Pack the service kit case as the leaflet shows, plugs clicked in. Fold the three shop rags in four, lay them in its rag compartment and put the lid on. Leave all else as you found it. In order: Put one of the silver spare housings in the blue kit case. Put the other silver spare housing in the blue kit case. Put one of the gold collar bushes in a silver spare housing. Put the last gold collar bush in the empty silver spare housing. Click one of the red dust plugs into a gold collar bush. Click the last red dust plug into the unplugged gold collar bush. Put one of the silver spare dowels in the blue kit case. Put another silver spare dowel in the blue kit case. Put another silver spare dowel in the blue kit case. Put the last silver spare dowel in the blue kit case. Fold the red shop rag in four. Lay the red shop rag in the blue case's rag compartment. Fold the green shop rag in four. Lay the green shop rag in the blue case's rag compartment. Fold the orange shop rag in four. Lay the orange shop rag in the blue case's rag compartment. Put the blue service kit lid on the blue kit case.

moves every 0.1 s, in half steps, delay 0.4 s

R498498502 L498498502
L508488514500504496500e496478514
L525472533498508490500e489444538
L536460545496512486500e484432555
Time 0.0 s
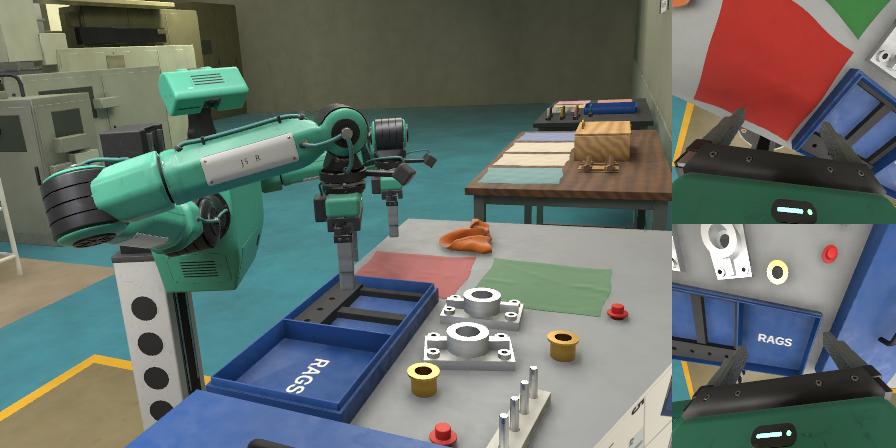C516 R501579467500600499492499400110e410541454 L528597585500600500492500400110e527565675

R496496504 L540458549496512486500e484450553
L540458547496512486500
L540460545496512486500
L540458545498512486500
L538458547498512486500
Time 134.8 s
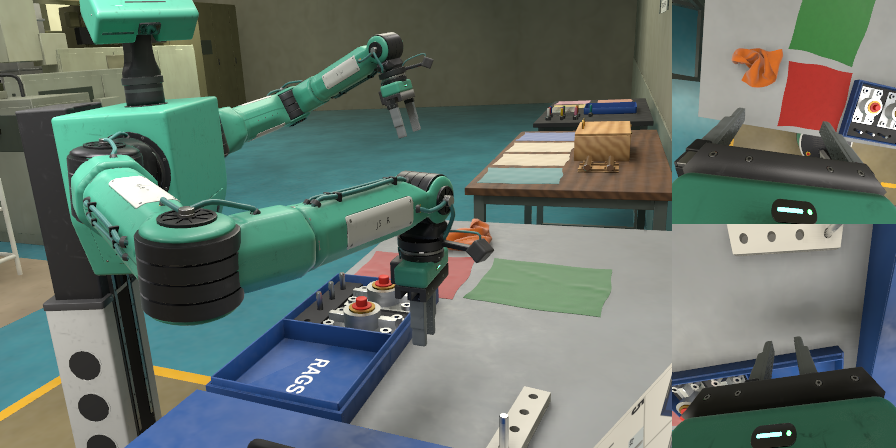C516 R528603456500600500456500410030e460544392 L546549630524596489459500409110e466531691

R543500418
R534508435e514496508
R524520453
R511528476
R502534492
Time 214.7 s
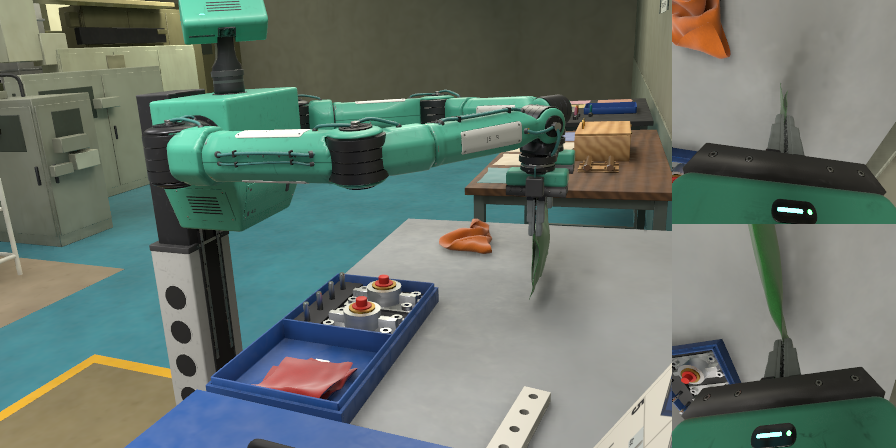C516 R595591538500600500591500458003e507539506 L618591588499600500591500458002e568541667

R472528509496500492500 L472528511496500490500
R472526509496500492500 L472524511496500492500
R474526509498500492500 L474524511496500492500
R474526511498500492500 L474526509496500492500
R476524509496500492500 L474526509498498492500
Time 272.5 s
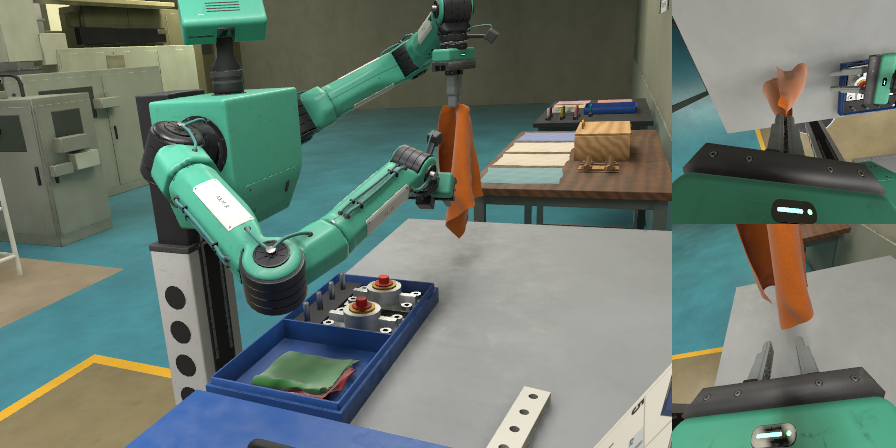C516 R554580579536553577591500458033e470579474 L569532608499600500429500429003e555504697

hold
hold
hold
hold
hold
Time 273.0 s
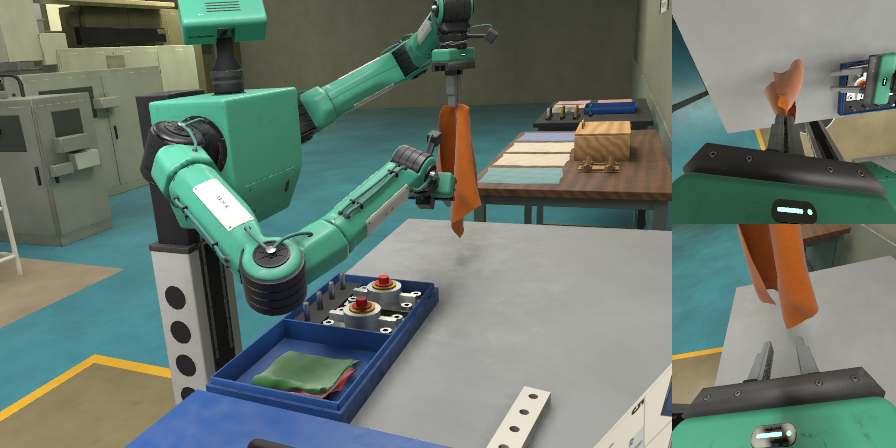C516 R554580579536553577591500458033e470579474 L569532608499600500430500429003e555504697

hold
L496498498
hold
hold
hold
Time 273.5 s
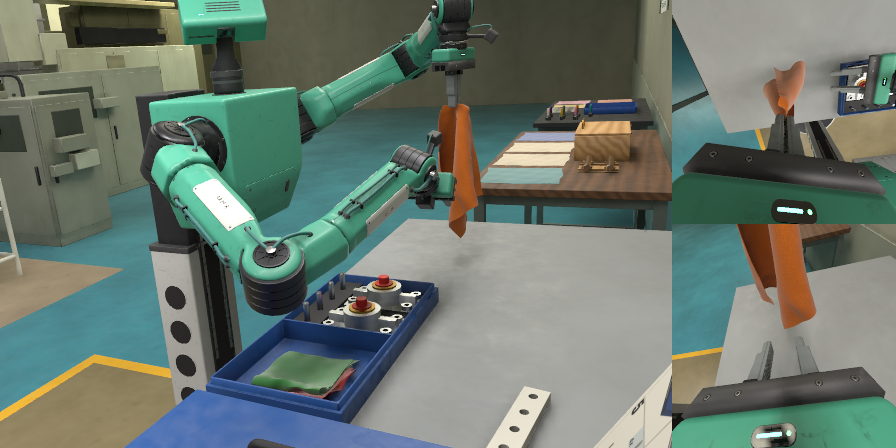C516 R554580579536553577591500458033e470579474 L569532608499600500430500429003e555504697

hold
hold
hold
hold
hold
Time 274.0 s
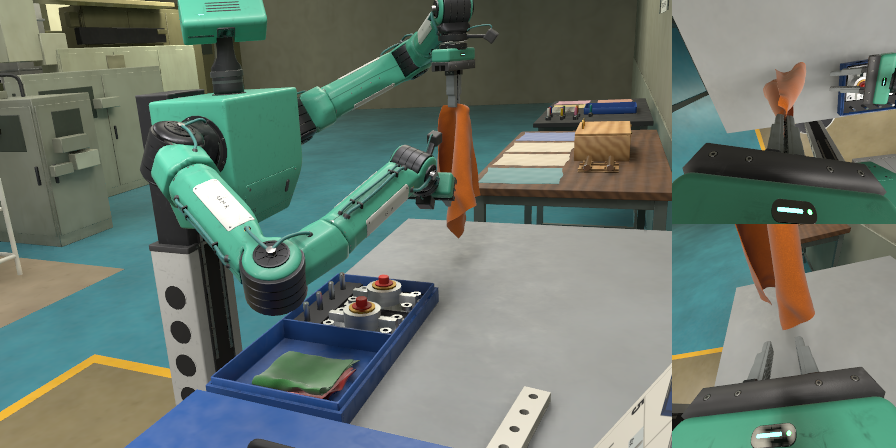C516 R554580579536553577591500458033e470579474 L569532608499600500430500429003e555504697

hold
hold
hold
hold
hold
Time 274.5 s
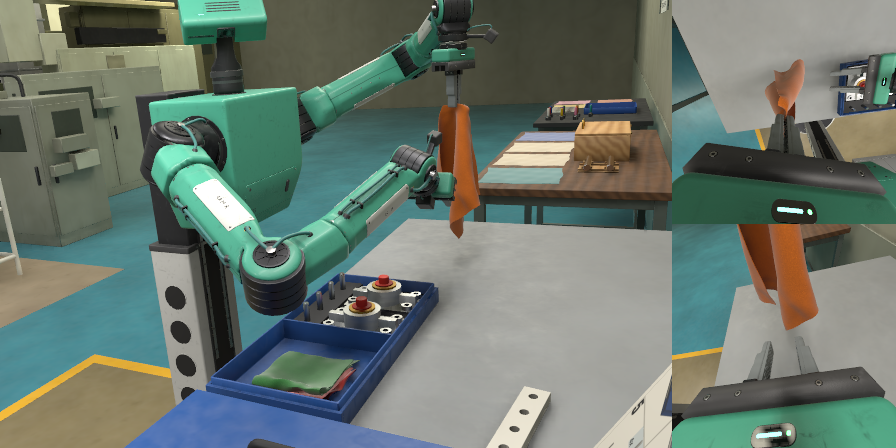C516 R554580579536553577591500458033e470579474 L569532608499600500430500429003e555504696

hold
hold
hold
hold
hold
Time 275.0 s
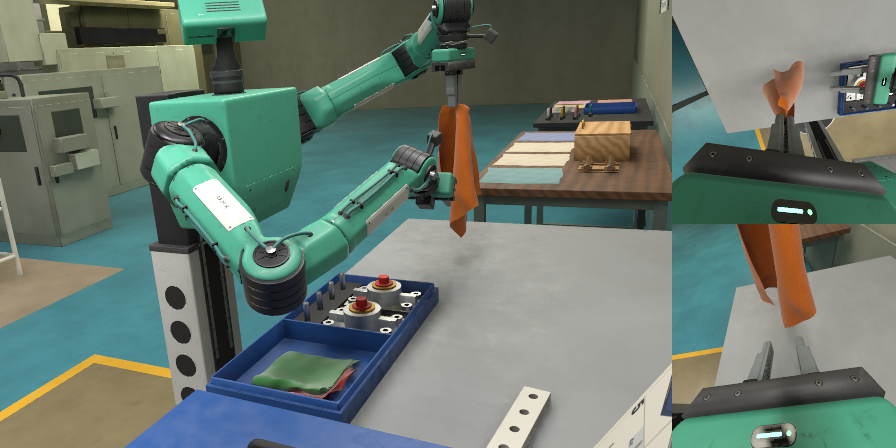C516 R554580579536553577591500458033e470579474 L569532608499600500430500429003e555504696

hold
hold
hold
hold
hold
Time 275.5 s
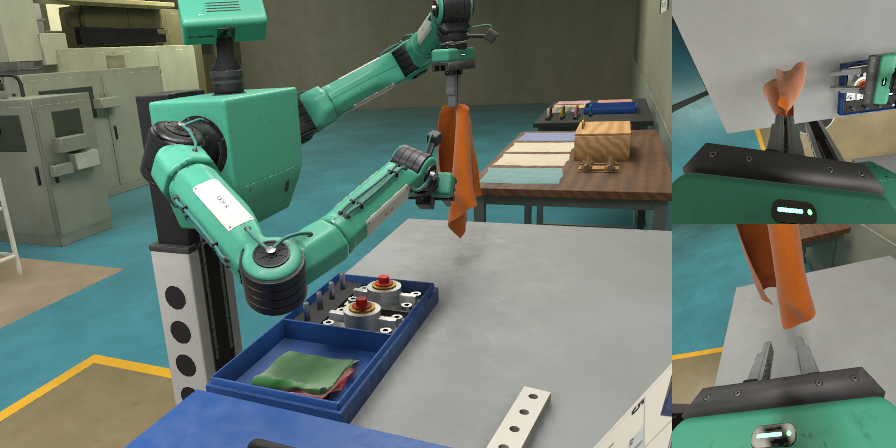C516 R554580579536553577591500458033e470579474 L569532608499600500430500429003e555504696

hold
hold
hold
hold
hold
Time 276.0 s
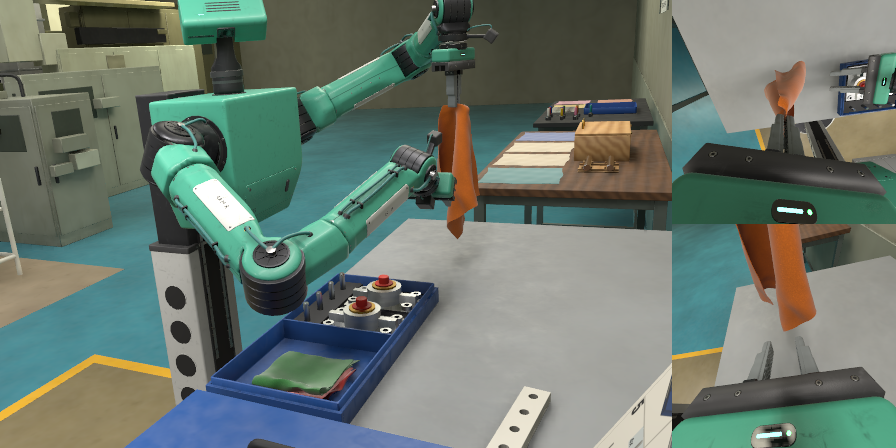C516 R554580579536553577591500458033e470579474 L569532608499600500430500429003e555504696

hold
hold
hold
hold
hold
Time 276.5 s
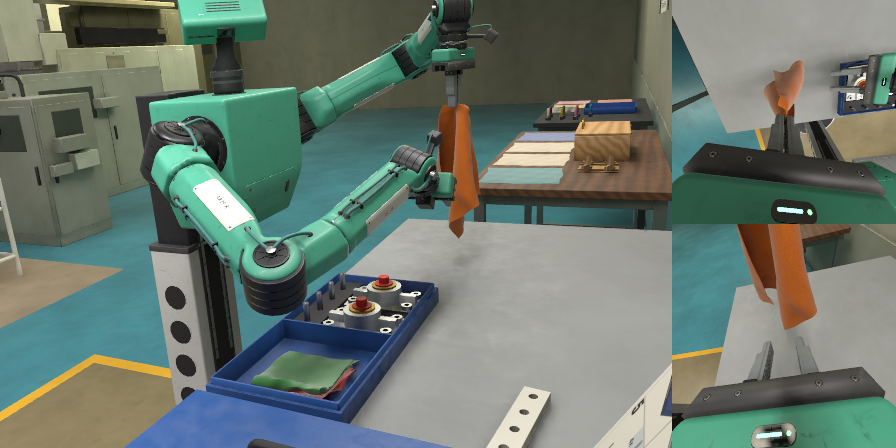C516 R554580579536553577591500458033e470579474 L569532608499600500430500429003e555504696

hold
hold
hold
hold
hold
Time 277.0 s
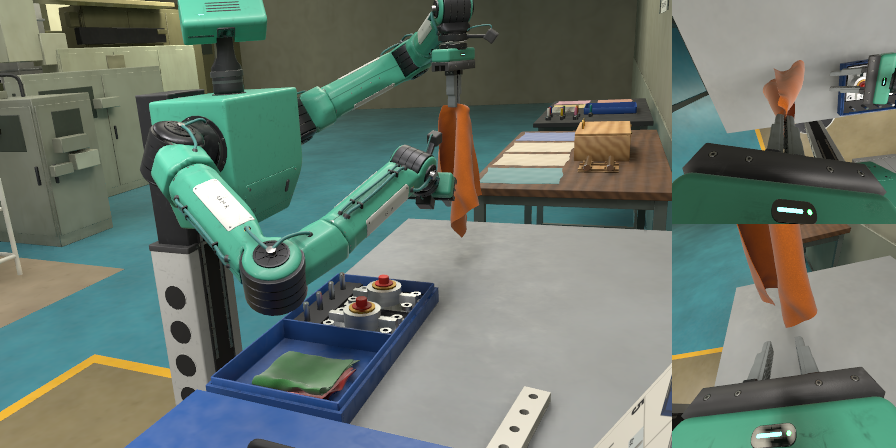C516 R554580579536553577591500458033e470579474 L569532608499600500430500429003e555504696

hold
hold
hold
hold
hold
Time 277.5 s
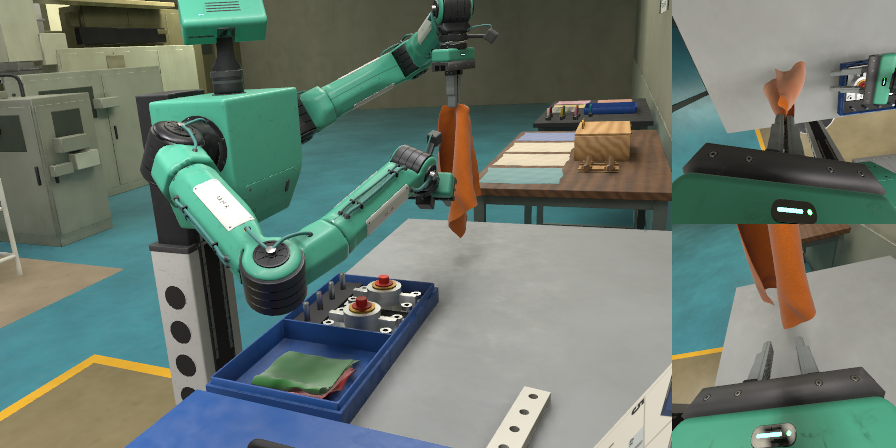C516 R554580579536553577591500458033e470579474 L569532608499600500430500429003e555504696

hold
hold
R496492514500500500503
R497484530500500500505
R497482536
R495482534
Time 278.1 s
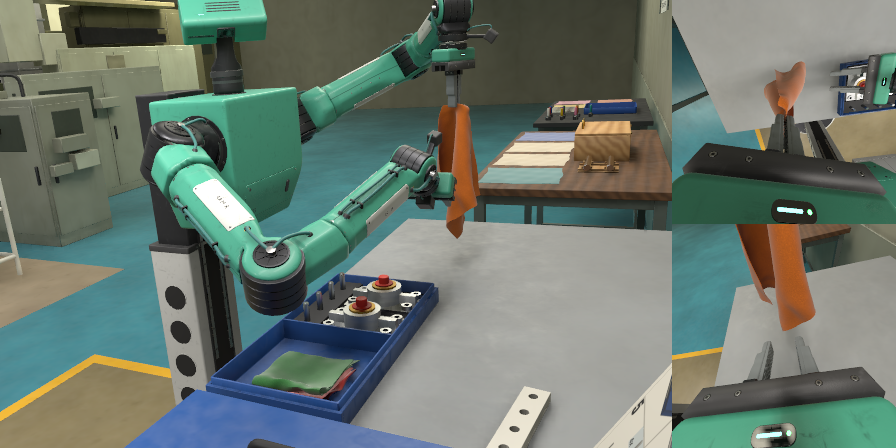C516 R554580579536553577591500458033e470579474 L569532608499600500430500429003e555504696

R495482534
R497480534500500500505
R497480534
R495482534
R495484534
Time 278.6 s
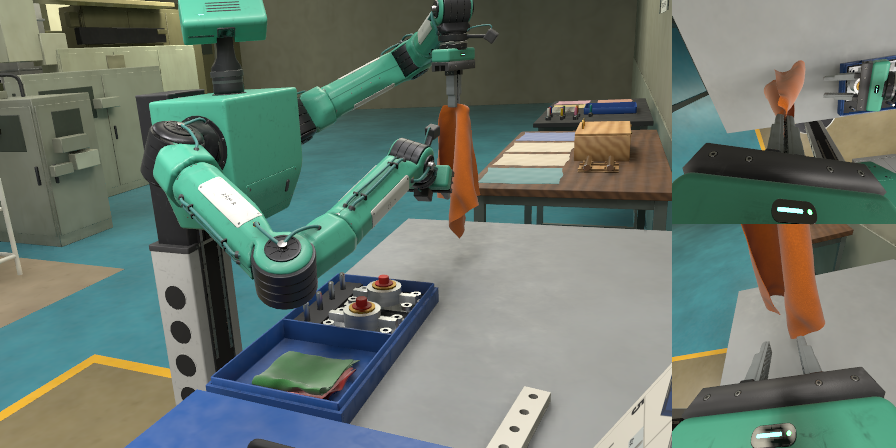C516 R553577586536553577591500458038e475578477 L569532608499600500430500429003e555504696

R495484532
R497488520
R498494506500500500505
hold
R496498498500500500497
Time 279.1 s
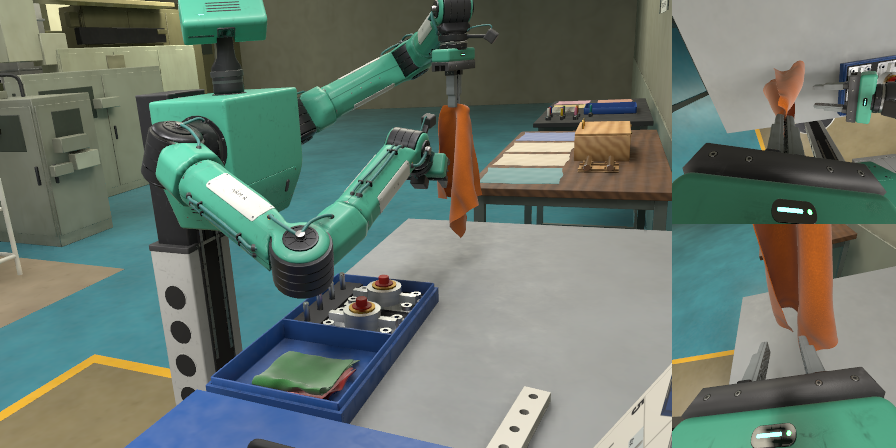C516 R553573595535553577591500458043e482576482 L569532608499600500430500429003e555504696

hold
hold
hold
R500500510
R503502522
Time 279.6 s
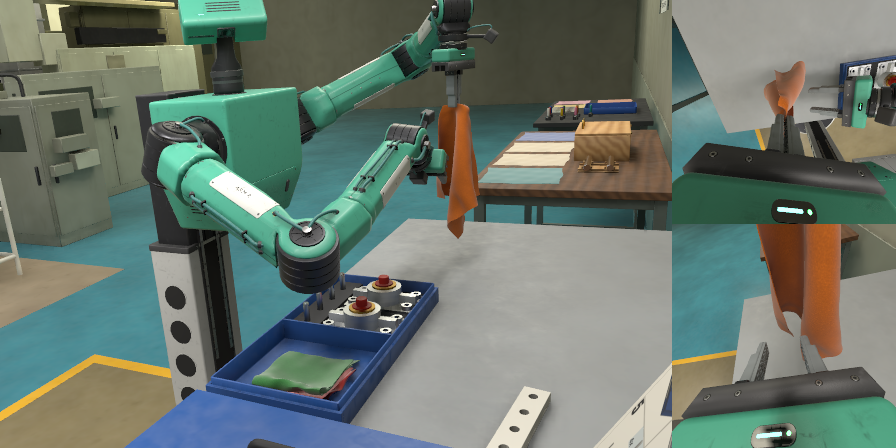C516 R553571598535553577591500458045e484575484 L569532608499600500430500429003e555504696

R505502528
R505502528
R503504524
R503504522
R507506520
R507508520
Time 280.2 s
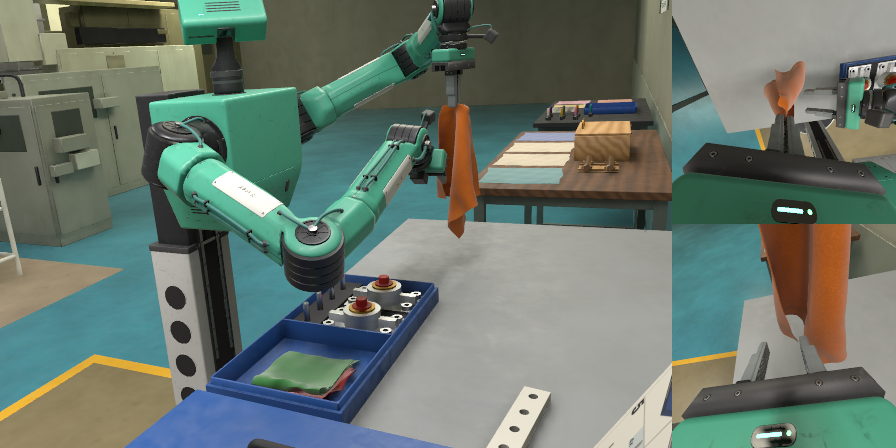C516 R554572602535553577591501458045e486575487 L569532608499600500430500429003e555504697

R505510518
R505512516
R504514514
R502516512
R502516512
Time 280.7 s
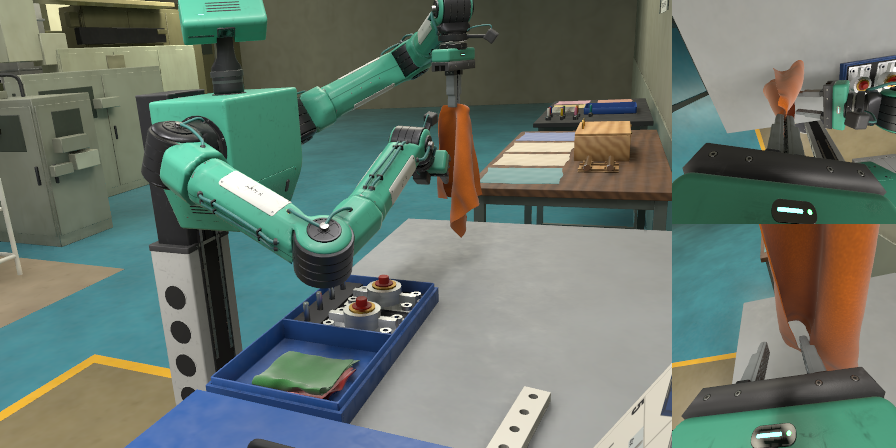C516 R556574608535553577591501458045e490576492 L569532608499600500430500429003e555504696

R502516510
hold
R498500500
hold
hold
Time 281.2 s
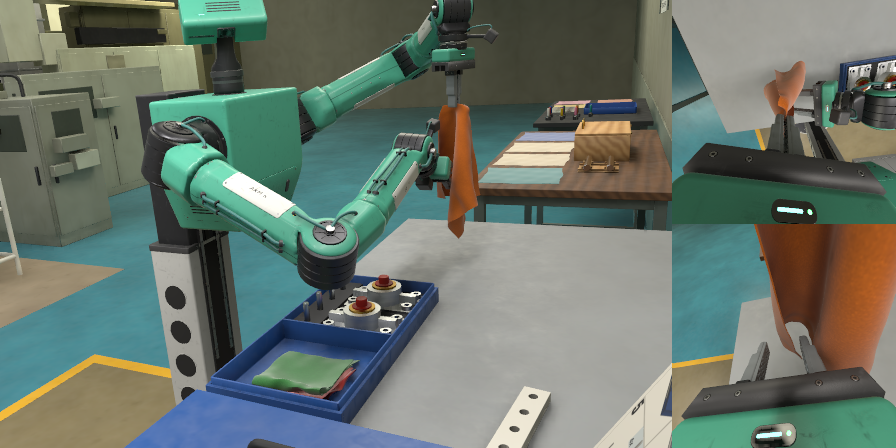C516 R558579612535553577591501458045e491579495 L569532608499600500430499429003e555504696

hold
hold
R496498498
hold
hold
